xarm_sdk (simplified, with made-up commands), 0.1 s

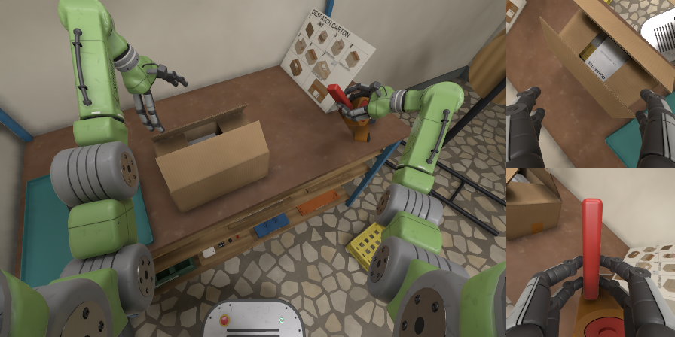R 719 -301 227, 58 63 -52, 81 -36 47, 16, tips 19 -14 146, 18 17 146, -18 16 146, -18 -16 146. L 635 238 292, 15 -30 -94, -92 30 -24, 126, tips 19 80 143, 18 -80 143, -18 -80 144, -18 80 143. Base. Head 0 55. Camera 108 -1 735, 57 0 -82, 0 -100 0
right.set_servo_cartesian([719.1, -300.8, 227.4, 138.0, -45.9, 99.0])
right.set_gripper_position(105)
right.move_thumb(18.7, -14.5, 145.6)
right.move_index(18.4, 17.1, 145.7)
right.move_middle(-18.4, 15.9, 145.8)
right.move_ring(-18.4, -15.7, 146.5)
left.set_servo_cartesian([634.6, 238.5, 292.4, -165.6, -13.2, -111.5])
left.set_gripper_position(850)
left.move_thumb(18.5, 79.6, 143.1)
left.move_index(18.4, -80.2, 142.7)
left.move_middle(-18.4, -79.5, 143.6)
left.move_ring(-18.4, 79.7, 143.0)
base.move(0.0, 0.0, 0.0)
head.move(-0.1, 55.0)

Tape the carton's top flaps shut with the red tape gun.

right.set_servo_cartesian([728.9, -289.2, 228.5, 142.6, -57.2, 87.9])
right.set_gripper_position(4)
right.move_thumb(18.6, 5.8, 136.3)
right.move_index(18.4, -14.7, 129.1)
right.move_middle(-18.4, -16.0, 127.2)
right.move_ring(-18.4, 16.5, 129.4)
left.set_servo_cartesian([624.0, 241.5, 290.0, -166.0, -17.0, -105.4])
left.move_thumb(18.5, 76.6, 145.1)
left.move_index(18.4, -77.1, 144.6)
left.move_middle(-18.4, -76.4, 145.2)
left.move_ring(-18.4, 76.7, 145.0)
base.move(0.1, -0.1, 0.0)
